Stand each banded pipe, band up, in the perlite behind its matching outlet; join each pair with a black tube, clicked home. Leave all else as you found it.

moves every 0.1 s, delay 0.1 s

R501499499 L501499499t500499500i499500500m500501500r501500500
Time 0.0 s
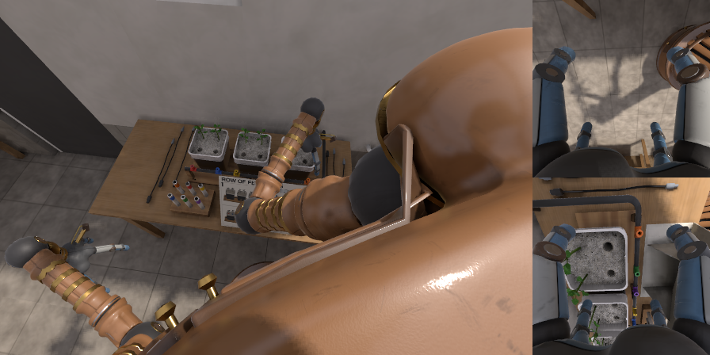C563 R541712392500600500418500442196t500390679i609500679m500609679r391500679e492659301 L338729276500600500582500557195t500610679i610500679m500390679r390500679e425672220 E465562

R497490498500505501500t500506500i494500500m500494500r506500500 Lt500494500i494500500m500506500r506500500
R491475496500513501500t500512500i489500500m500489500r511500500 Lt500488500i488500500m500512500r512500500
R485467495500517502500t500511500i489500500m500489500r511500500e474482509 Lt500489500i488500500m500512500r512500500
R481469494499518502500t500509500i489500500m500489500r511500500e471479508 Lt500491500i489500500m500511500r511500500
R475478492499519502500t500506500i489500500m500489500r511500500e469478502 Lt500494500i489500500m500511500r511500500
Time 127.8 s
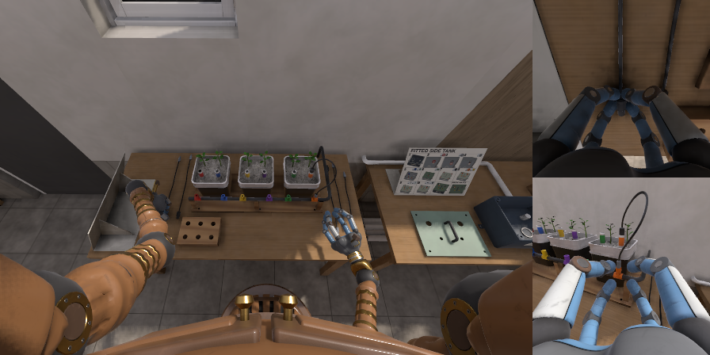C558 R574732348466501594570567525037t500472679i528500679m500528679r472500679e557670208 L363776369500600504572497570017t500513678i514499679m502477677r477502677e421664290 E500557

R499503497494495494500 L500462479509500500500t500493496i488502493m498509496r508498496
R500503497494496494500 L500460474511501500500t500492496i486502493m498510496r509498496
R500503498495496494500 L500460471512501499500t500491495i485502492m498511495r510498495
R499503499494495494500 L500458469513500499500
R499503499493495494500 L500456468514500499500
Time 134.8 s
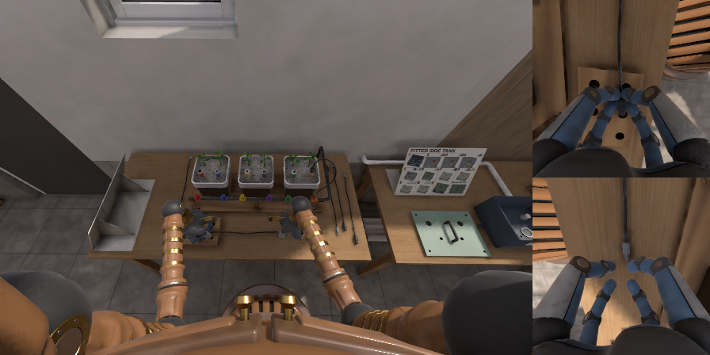C558 R527768343494600500571505570037t500472679i528500679m500528679r472500679e563676246 L429762338523597502575484436017t500514679i514498679m502477678r477502677e438676237 E500557

R478508504500496500500
R489511501
R497513500
R500514499
R500513499
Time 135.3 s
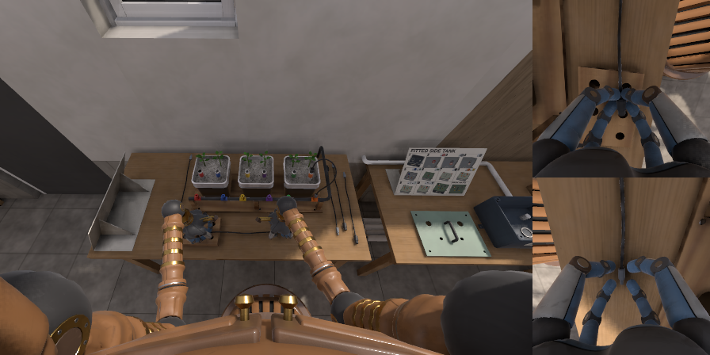C558 R517774344494600499567504574037t500472679i528500679m500528679r472500679e559676252 L429762338523597502575483436017t500514679i514498679m502477678r477502677e438676237 E500557

R501509499
R501504500501499500500
hold
hold
Rt500503499i498500500m500498500r502501500
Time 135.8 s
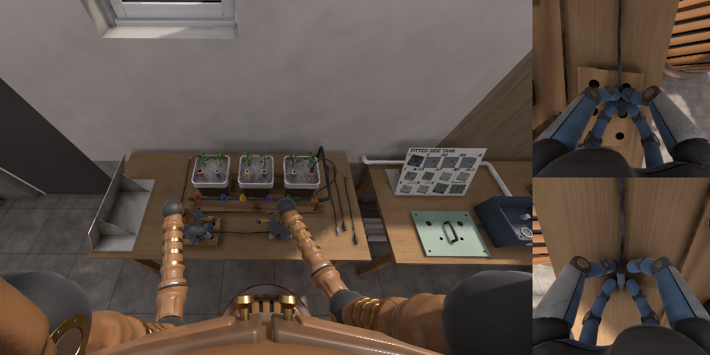C558 R517778345495600500566504575035t500472679i528500679m500527678r473499678e558675253 L429763338523597502575483436017t500514679i514498679m502477678r477502677e438676237 E500557

Rt500506499i495500500m500496500r504501500
Rt500505500
R500502498t500504501i495500500m500496501r504500501
Rt500504501i495500500m500496501r504500501
Rt500505500i495500500m500496501r504500501
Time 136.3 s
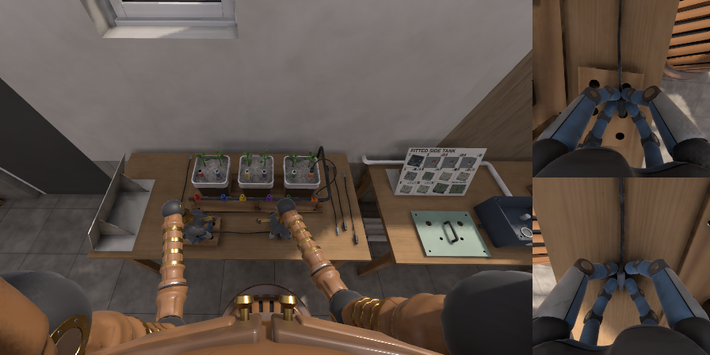C558 R517778345495600500566503575025t500478679i523500679m500523679r477500679e558675253 L429762338523597502575483436017t500514679i514498679m502477678r477502677e438676237 E500557

Rt500506500i495500500m500501500r499500500
Rt500506500i495500500
Rt500506500i495500500
Rt500500499i494500500m500501500
Rt500501499i498500499
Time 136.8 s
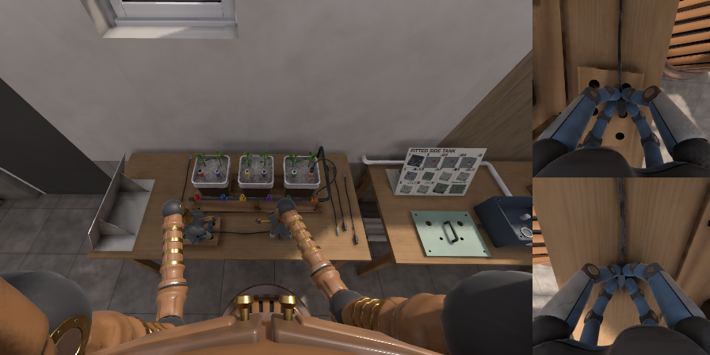C558 R516778345494600500566504575018t500485680i517501680m499523679r477500679e558675253 L429763338523597502575483436017t500514679i514498679m502477678r477502677e438676237 E500557

Rt500513493i483499490m501484492r515500492
Rt500524486i470500478m501470482r530500482
Rt500529480i461499469m500462473r538500473
R502499498r532502477 L502498499
R500489498500501501500r529503478 L505488500501499500500
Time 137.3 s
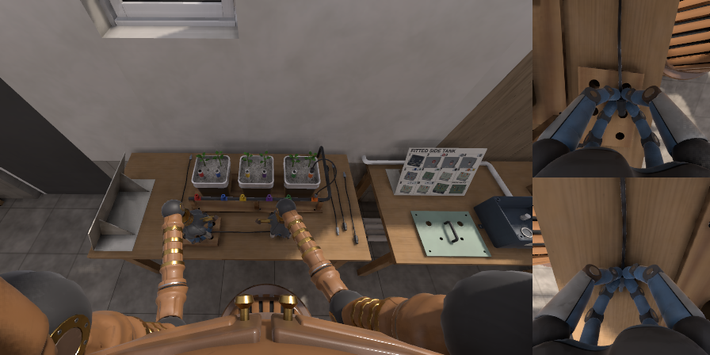C558 R516778345494600500566504575008t500490677i513503678m503517676r487497674e558675253 L429762338523597502575483436017t500514679i514498679m502477678r477502677e438676237 E500557

R498479499501502502500t500523484i466497474m497470479r526503481 L510478501501498499500
R503474499502503504500t500518488i473497481m497477485r519503487 L520474503503497495500
R510474499504506507500t500520486i470497478m497474482r522503484 L530475505505494492500t500493496i488502494m498509496r508498497
R518475499505508510500t500523484i466497474m497470479r526503481 L537476508507491489500t500492495i487502493m498510495r509498496
R522476500505509512500t500526482i463497471m497467476r529503479e523500475 L541477509508490487500t500491495i486502492m498511495r511498495
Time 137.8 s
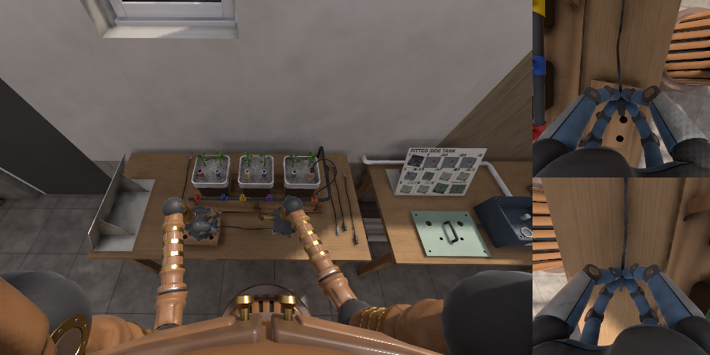C558 R518767345486599505571506570008t500490677i513503678m503517676r487497674e563676247 L440751340530595510578481441017t500514679i513498679m501477678r477502677e438675232 E500557

R524477500505509513500 L542478511508489486500e498498483
R523478501505509514500r529503478 L543478511509489486500
R524478501505509514500 L542478511509489485500
R524477500505509514500 L541478510510490485500
R523477500504510514500 L542478510511490485500
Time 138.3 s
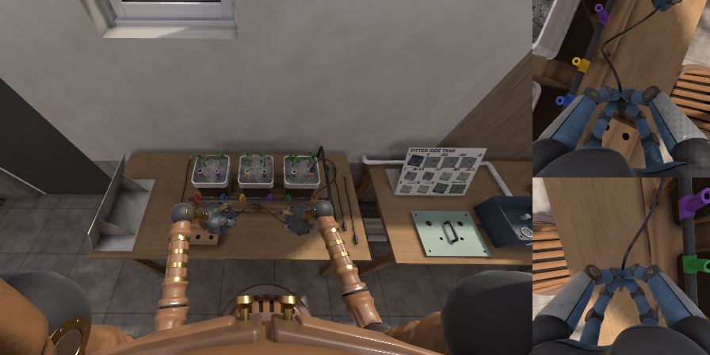C558 R529754346465592518579519559007t500490677i513504678m504517676r487497674e573675233 L462738347548582531583468454016t500513679i513498679m501478678r477502677e438674223 E500557

R523478500504510514500 L543478510511490485500
R523478500505511514500 L543479510512491486500
R523478500505512513500 L544479511513491486500
R522478501505512513500 L544479512512491486500
R522480501506512513500 L543478514512490487500
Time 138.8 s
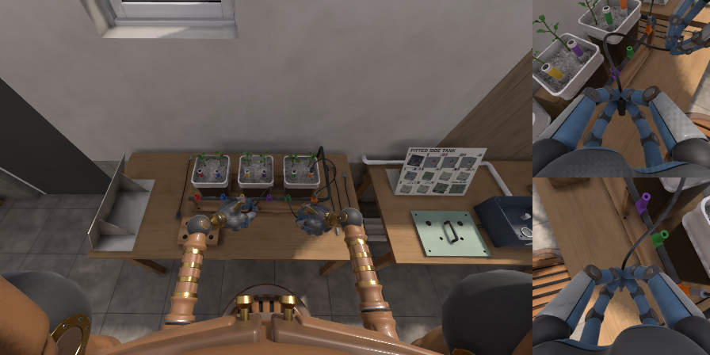C558 R541741347449579533583535544007t500490677i513504678m504517676r487498674e577672221 L487726355559559555580456460016t500513678i513498679m501478678r477502677e440672213 E500557

R523482502506513512500 L541478519512490487500
R524483504506514512500 L540478523512489487500
R525485505507515511500 L539477527512488487500
R524486505507515510500e499494481 L539477528511488488500
R524486503507515510500e499494481 L538476528510488488500
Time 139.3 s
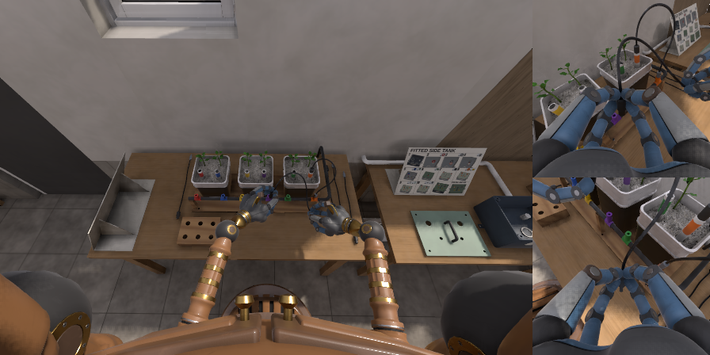C558 R553732350445563555583549527007t500491677i513504678m504517676r487498674e577670211 L509713368557532576576445466016t500513678i513498679m501478678r477502677e442672215 E500557

R524485504508515510500 L538477528510487488500
R523485504508515509500 L537482530509487488500
R522485504508514509500 L533488533509487488500
R521487504508512509500 L525498537508488489500
R518489503508511508500 L520506537507490491500
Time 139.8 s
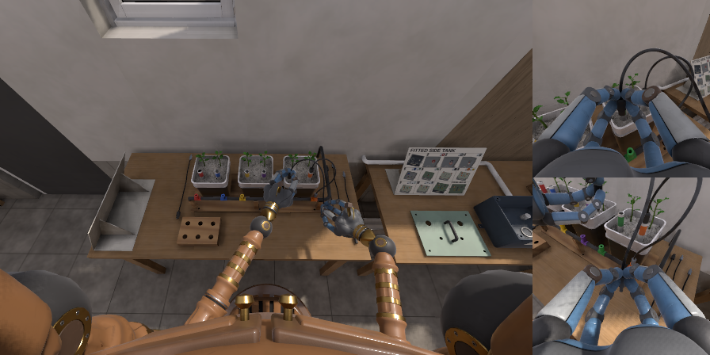C558 R566723354453545576578561513007t500491677i513504678m504517676r487498674e574667203 L528703386542506591569433473016t500513678i513498679m501478678r477502677e446675232 E500557

R512492502506508505500 L513510530505494494500
R506495501503504503500 L507511520503497497500
L502508510
L500504504t500493496i488502493m499509495r508498496
R499499498 L499501501500500500500t500494497i490502495m499507497r506498497
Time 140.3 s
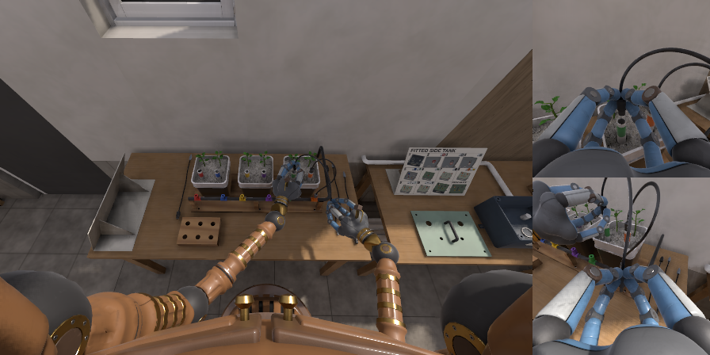C558 R572720355458536583575566510007t500491677i513504678m504517676r487498674e572667200 L533707398534497594566430474016t500513678i513498679m501477678r477502677e447675255 E500557

hold
hold
hold
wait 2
R497498499 L498499498
L497499498
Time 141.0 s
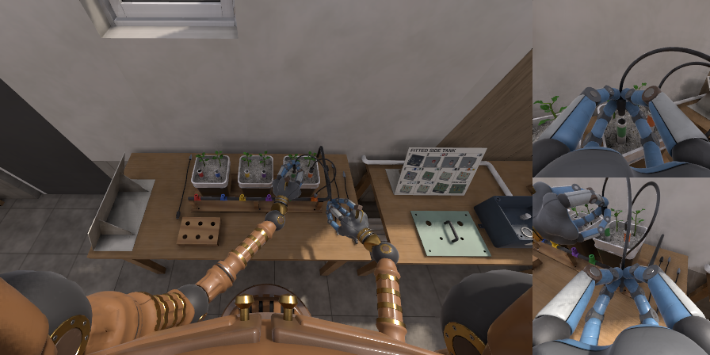C558 R572720355458536583575566510007t500491677i513504678m504517676r487498674e572667201 L533708399534497594566430474017t500513679i514498679m502477678r477502677e447675256 E500557

L498499499
hold
hold
L499503499500500501500t500492496i487502493m498510495r509498496
L500508499t500488493i481502489m498515492r514498493
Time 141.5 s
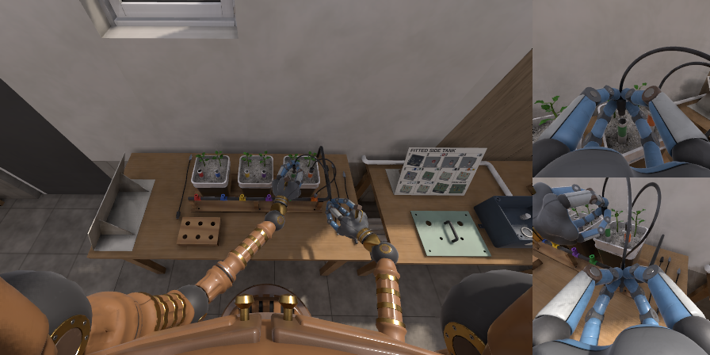C558 R571720355458536583575566510007t500491677i513504678m504517676r487498674e572667201 L533708399534497594566430474017t500513679i514498679m502477678r477502677e447675256 E500557

L500511499500500502500i480502488m498516491r515498492
L500512499t500488493m498516491r515498492
L500511499500500501500
L500511499
L499511499
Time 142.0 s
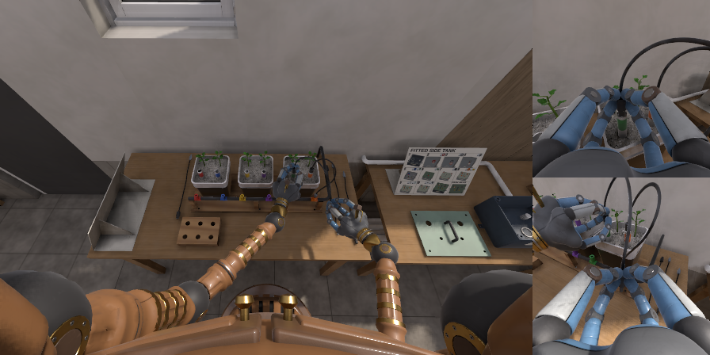C558 R571720355458536583575566510007t500491677i513504678m504517676r487498674e572667201 L533714399534498594568431474015t500513678i513498679m502478677r479503677e447675259 E500557

L499513498t500486491i478502486m498518490r516497491
L499512498t500484490i475502484m497519489r518496490
L499510497t500482489i473501482m497521488r520496489
L498508496
L498508495i473501482
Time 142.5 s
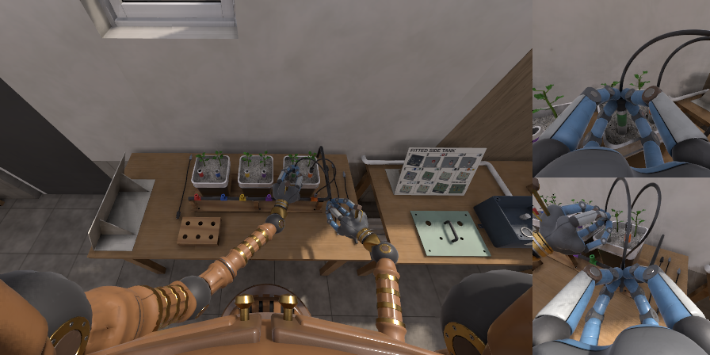C558 R571720355458536583575566510007t500491677i513504678m504517676r487498674e572667201 L534717399534497594568432473013t500513679i513499679m503480676r481505676e448674262 E500557

L498508495
hold
L498508496
hold
hold
L498506496t500485490i477501484m496517490r516496490
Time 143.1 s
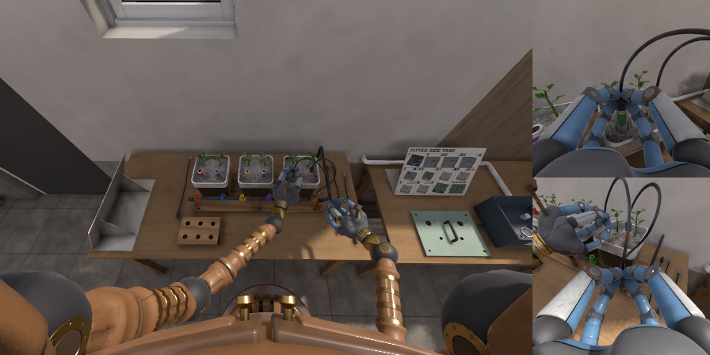C558 R571720356457536583575566510007t500491677i513504678m504517676r487498674e572667201 L533717399534497594568432473012t500513679i513499679m504481676r481505676e448674262 E500557

L498505496t500497495i492501492m496506496r505496496
R499499499 L498503496t500512500i510501499m496493502r493496502
L497501493t500515500i516501500m496489503r489496503
L494497486t500516502i517501501m495487504r487495504
L491492479t500508501i511500502r491497503
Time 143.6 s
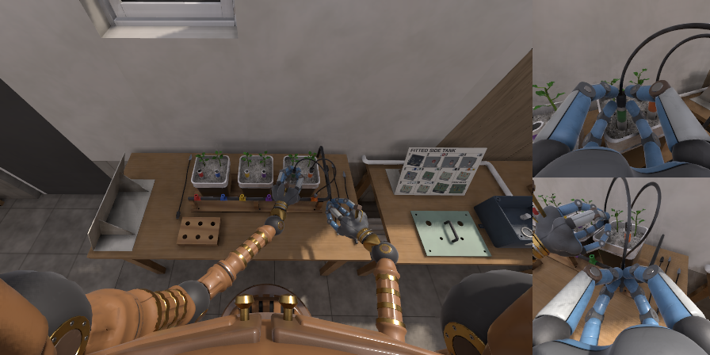C558 R571720355457536583575566510007t500491677i513504678m504517676r487498674e571667200 L533717396534498594568432474032t500526678i524500678m501474678r474502677e447675259 E500557

R498499498 L489492470499500500500i504500501m500497501r497498501
R496499499501501500500 L485493463498500501500t500499500
R488500501502503498500 L482494457495501501500
R479500503504505495500 L478496455493502500500
R471499504505508491500 L473498460493503500500r501500500
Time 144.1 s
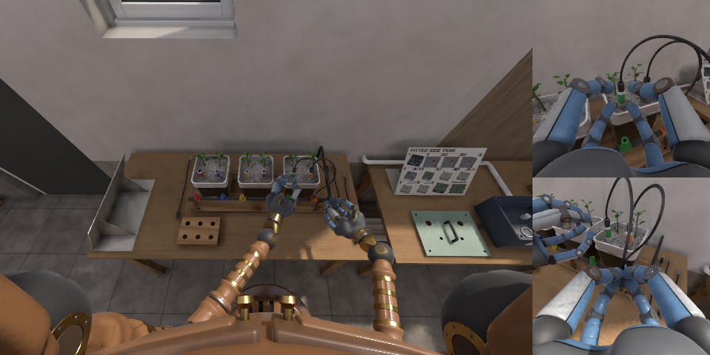C558 R568720356461535585576564509007t500491677i513504678m504517676r487498674e571666200 L525714378536505593569431478041t500530679i531500679m500469679r469500679e446675234 E500557

R466498504505511488500 L469499466494503500500
R463496504506514490500 L463500473495503501500e477492466
R463496504508514494500 L458501479496503502500e471492474
R471497504507510498500 L466501487497502502500e474494484
R481500503505506502500 L479500493498501501500e483496492
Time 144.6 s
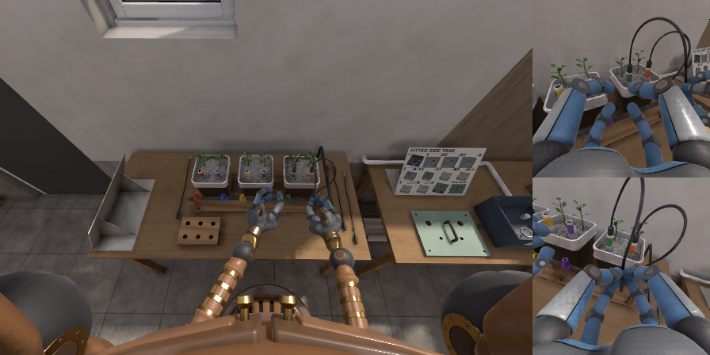C558 R551719359485529594586552498007t500491677i513504678m504517676r487498674e563664195 L507715362541517590569431482041t500530679i531500679m500469679r470500679e436671211 E500557

R488502503503504504500 L487500495498500501500e489497494
R491503503502503504500 L489500495498500502500
R489501503503503504500 L487500495499500502500
R487501502504502503500 L486500494499501502500
R486502503504502504500 L483500493498501502500
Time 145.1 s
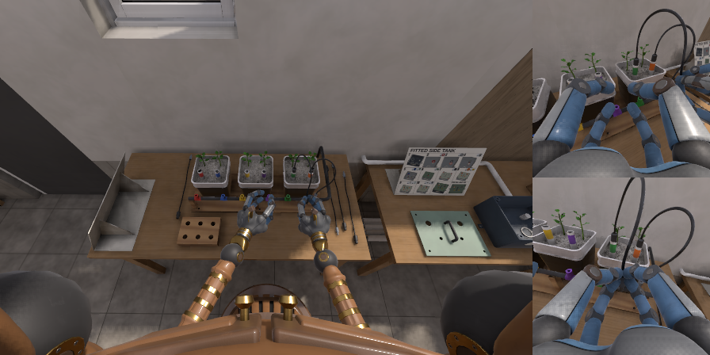C558 R544720361490522597582557495007t500491677i513504678m504517676r487498674e574665198 L499715359541521589571432483041t500530679i531500679m500469679r470500679e429669207 E500557

R479505508506503507500e512508524 L474500491495500503500
R471508514509503510500e504512534 L465501488493500505500e488491482
R470513520511502510500e498515544 L457501485490500506500
R474518527511502507500e491516551 L452501484487500506500
R481519526509502504500 L450501484485500506500
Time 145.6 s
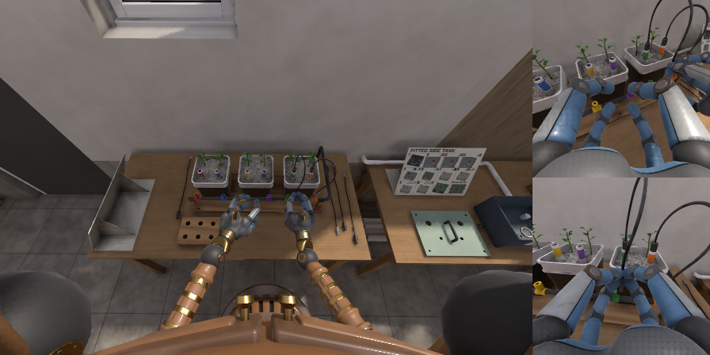C558 R532724369492506600572569502007t500491677i513504678m504517676r487498674e581670214 L481716353539536585577437492041t500530679i531500679m500469679r470500679e423665199 E500557

R490518520505502501500 L451501484485500505500
R497514511502501500500 L457501485487500504500
R500508504 L466501487490501503500e487494496
L480500492494501502500
hold
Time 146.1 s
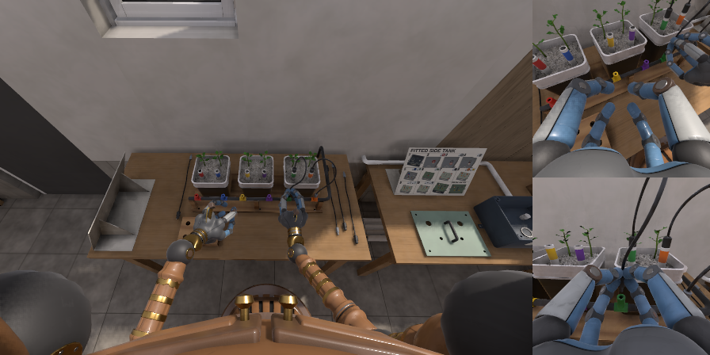C558 R528731376494498600571570506007t500491677i513504678m504517676r487498674e575674231 L459717345536557573581442505041t500530679i531500679m500469679r470500679e417660192 E500557

R501500499 L500500499
hold
hold
hold
hold
R501499499 L502500499
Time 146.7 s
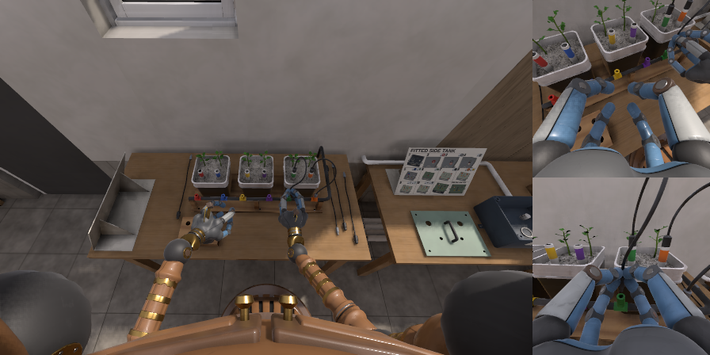C558 R528731376494498600571570505007t500491677i513504678m504517676r487498674e574674231 L458718345536558573582443505041t500530679i531500679m500469679r470500679e416660192 E500557

R502500499
hold
hold
R500499499
hold
R499502500501500499500
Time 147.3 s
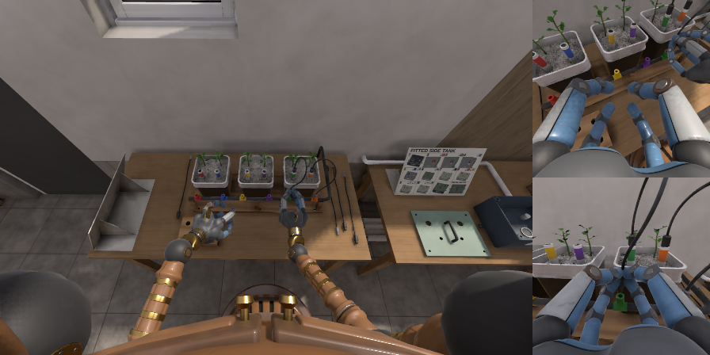C558 R529731376494498600571570505007t500491677i513504678m504517676r487498674e575674231 L458718345536558573582443505041t500530679i531500679m500469679r470500679e416660192 E500557

R498506500501500498500
R498509500501500498500
R499510499501500498500
R499510500
R500511500
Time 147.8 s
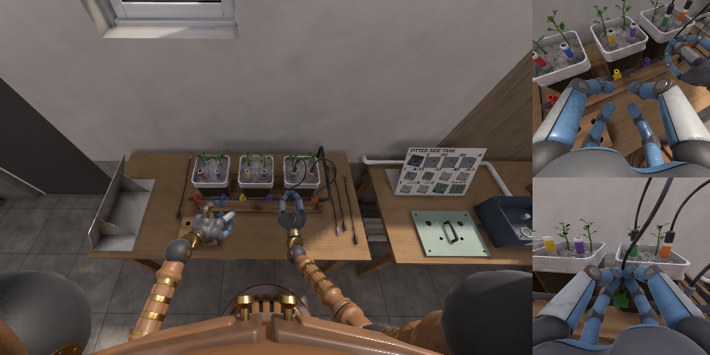C558 R528736376494497600573568507007t500491677i513504678m504517676r487498674e573675234 L458718345536558573582443505041t500530679i531500679m500469679r470500679e416660192 E500557

R500512499
R500513498
R500512498
R501511497498500500500
R501508497
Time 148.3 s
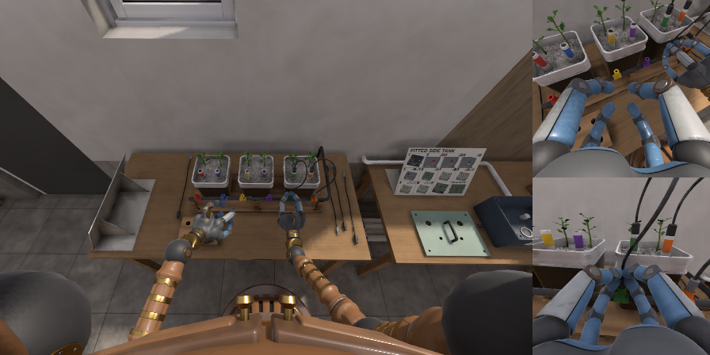C558 R527739377494495600573568507006t500490678i513503678m505516675r488497674e570675238 L458718345536558573582443505041t500530679i531500679m500469679r470500679e416660193 E500557

R501508496
R501508495
hold
hold
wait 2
R501506496t500525482m496469478r528503479 L484505506496496501500
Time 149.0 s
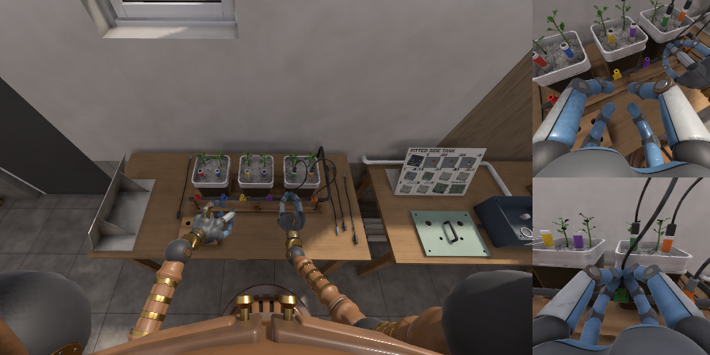C558 R528739377495495600573568507006t500490678i513503678m505515675r488497674e570675238 L458718345536558573582443505041t500530679i531500679m500469679r470500679e416660193 E500557

R501505496t500514488i475497481m496480486r518503487 L467511513492492503500
R501504495t500495498i498497495m496499498r499503499 L459513517491488504500e520513516
R501502494t500485501i513497500m496512503r486503504 L459514517491484506500e524513518
R500499489t500483502i515498502m496515505r484504505 L460513516491483507500
R501495483i516499503m495515505r484504505 L460512515491483506500
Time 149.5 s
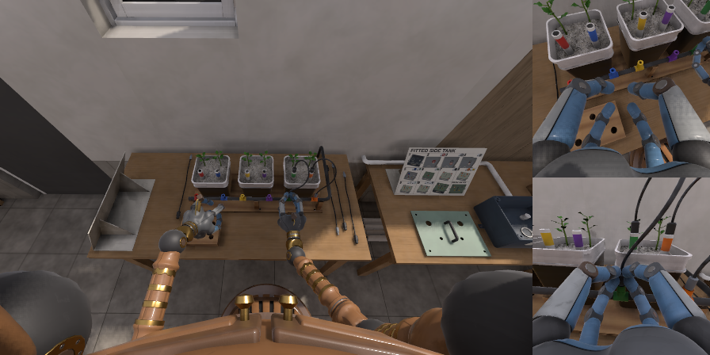C558 R528740375494497600573568506013t500484677i515500676m504517675r485497675e571675236 L442724351521569570582449526041t500530679i531500679m500469679r470500679e424665198 E500557

R503492475t500495501i507500502m498506502r494501502 L458512516489484505500
R505490467i501500500m499501500 L456514518486486503500
R510489461t500501500i499500500 L453515519484490501500
R514488460 L452516519482493498500
R514488465r501500500e522490474 L454515518483496496500
